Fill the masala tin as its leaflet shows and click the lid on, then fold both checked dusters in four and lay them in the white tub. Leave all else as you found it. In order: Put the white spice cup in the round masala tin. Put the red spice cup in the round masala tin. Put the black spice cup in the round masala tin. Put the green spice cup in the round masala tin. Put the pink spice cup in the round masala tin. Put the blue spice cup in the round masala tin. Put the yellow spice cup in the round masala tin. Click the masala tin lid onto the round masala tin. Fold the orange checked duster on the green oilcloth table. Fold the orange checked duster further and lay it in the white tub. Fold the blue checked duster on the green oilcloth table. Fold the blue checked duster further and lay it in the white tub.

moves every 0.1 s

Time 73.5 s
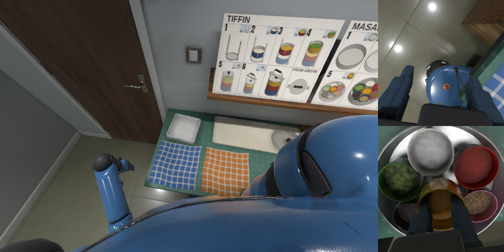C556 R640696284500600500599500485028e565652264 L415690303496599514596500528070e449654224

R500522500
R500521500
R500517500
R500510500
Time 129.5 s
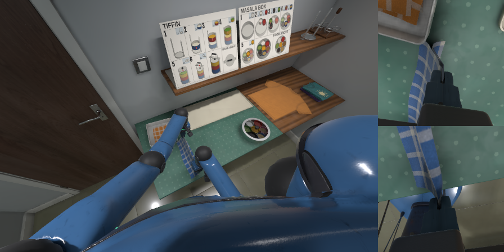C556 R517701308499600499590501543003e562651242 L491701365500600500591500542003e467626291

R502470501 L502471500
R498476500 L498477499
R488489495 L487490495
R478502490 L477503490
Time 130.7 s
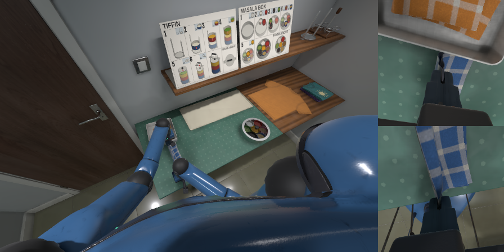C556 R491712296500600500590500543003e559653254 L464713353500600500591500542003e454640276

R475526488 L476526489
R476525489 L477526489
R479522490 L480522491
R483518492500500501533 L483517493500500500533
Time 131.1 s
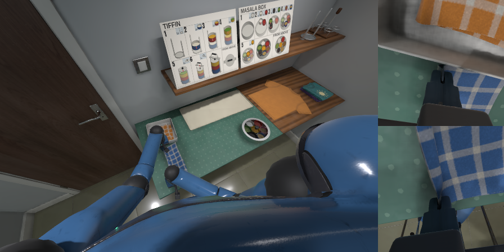C556 R481723291500600500590500543003e554654258 L455723349500600499591500542003e450643272

R490510495 L490510495
L496503498
R499500500 L499500499
R499500500 L499499499
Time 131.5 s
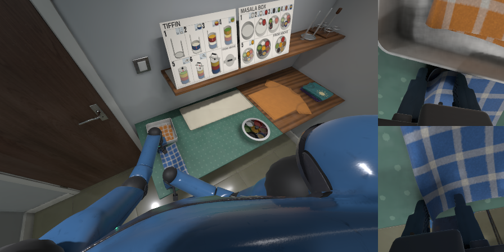C556 R479725291500600500590501543036e552654259 L453725348500600500591500542036e449643272

R499500499
R498498499500500500534 L498498499500500500534
R494490498 L493491496
R493481498500497500500 L489482493500502500500
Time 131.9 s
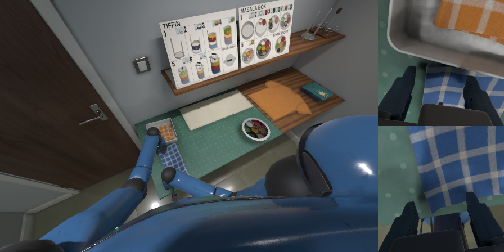C556 R478722290499600500590501543070e551654259 L451722346500600500591500542070e448644270

R503475506500491500500 L488475489501509500500
R514474516501485501500 L490473485501517500500
R519481522501479501500 L494480483501523500500
R520489524501474501500 L497489482501526501500
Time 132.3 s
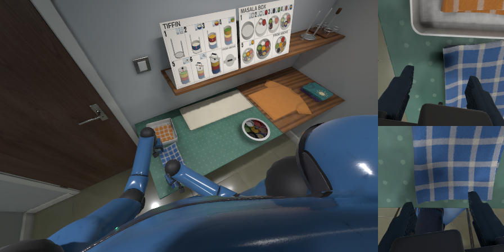C556 R483712298498600500576501565070e554654258 L447712340500600502599499515070e447648261

R520494527502472501500 L498494481502528501500
R519496529502471501500 L499495480502529500500
R516497530502471501500 L501497479501528499500
R513498530502472501500 L505498479501528499500
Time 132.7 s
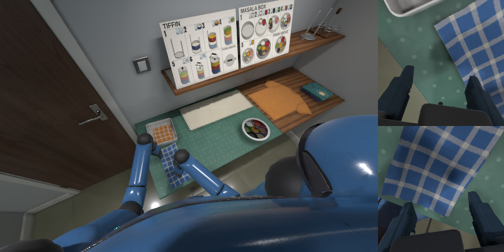C556 R491710310495600501540501591070e554654256 L447711331502600504596499472070e447651250

R510499530501472502500 L509499480502528500500
R507499530501471502500 L513499480502528500500
R504500528501471501500 L516500482501528499500
R502500525501472501500 L517500484501528498500
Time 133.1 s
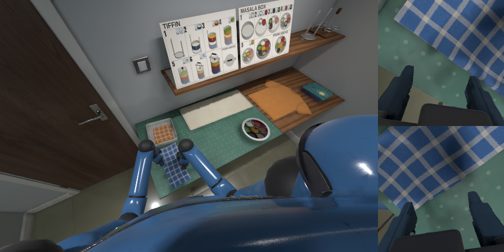C556 R494710323492600499498501600070e549654261 L453710323505600505575500434070e447653241

R500500522500472502500 L517500486501528498500
R499500520500473502500 L517500488501526499500
R498500516501478501500 L515500490501521499500
R499500511501484501500 L511500493500516499500
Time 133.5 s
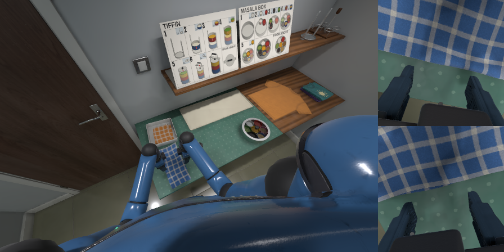C556 R493711331491599496462500592070e545653267 L460710318509600504547500412070e448653236

R500499506500492501500 L506500496500509499500
hold
hold
hold
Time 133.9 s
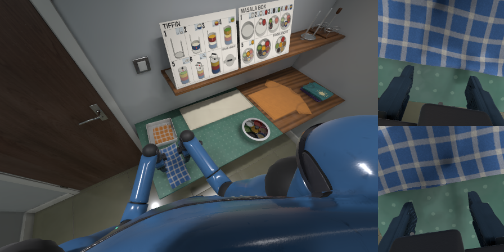C556 R493710332490599495458500591070e544653269 L461710317509599504542500409070e448654235

hold
R495516500502500497500 L502515501500500501500
R491531501503499494500 L505531502500500502500
R490532501503499493500 L505533503
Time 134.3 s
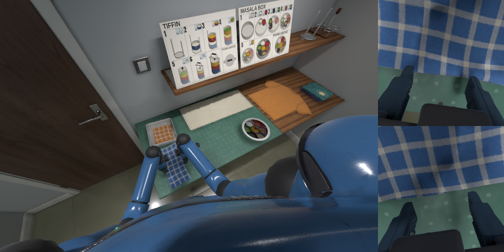C556 R491717332495600497457500590070e542653270 L462717318508600504542500409070e448653237

R492527501503500495500 L504528503499499501500
R495520500502500497500 L502521501
R498514499 L501514500
R497507499 L501506499
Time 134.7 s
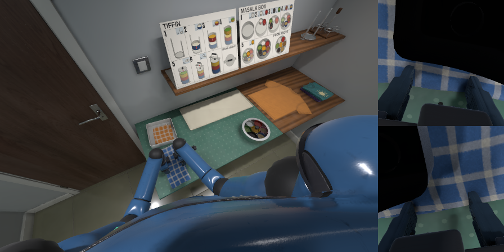C556 R489727332501600500457500590070e539652272 L463727318507600503543500410070e448653239

R495502498 L501501499
R494501497
R494501497
R495501497
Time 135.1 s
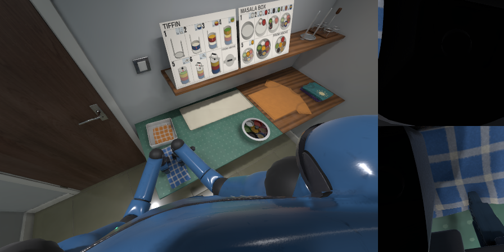C556 R486727331501600500457500590070e538652273 L463727318507600503543500410070e448653239

hold
hold
hold
hold
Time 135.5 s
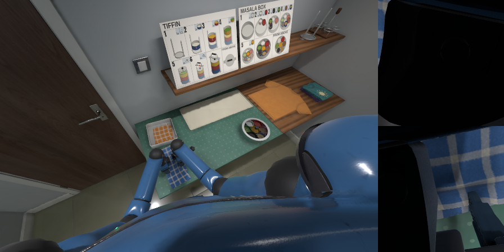C556 R486727331501600500457500590070e538652273 L463727318507600503543500410070e448653239

hold
R500501500498500505500
R500501500496500509500
R500501499495500511500
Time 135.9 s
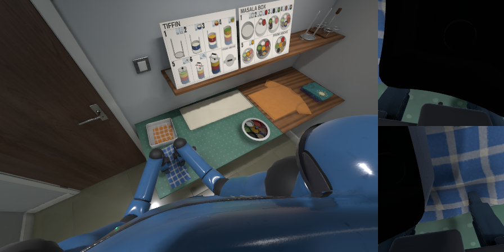C556 R486727331494600498457500590070e540652273 L463727319507600503543500410070e448653239

R499501499494500512500
R499501499495500511500
R499501499496500508490 L500501500500500500490
R499502499498500505500
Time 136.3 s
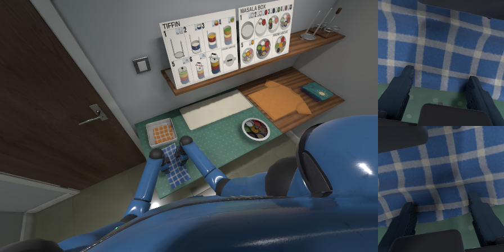C556 R485727331479597490457500590070e541653272 L463727318506600503543500410069e448653239

R498502499499500502490 L499501500500501499490
R498502499500500501490 L499501500500500499490
R498502499500500501490 L498501499500500500490
R498503498500500501490 L498501499500500500490
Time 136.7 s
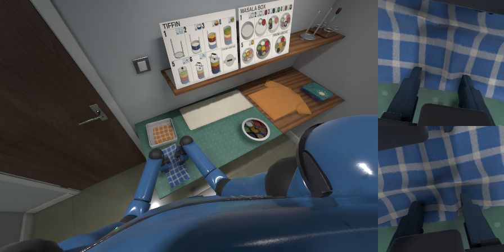C556 R485727331478597490457500590045e542653272 L463727318507600503543500410044e448653239

R498503499500500500490 L498501500500500500490
R499503499500500500490 L499501500500500500490
R500503500500500501490 L500501501500500500490
R501502500500500501490 L500501501500500500490
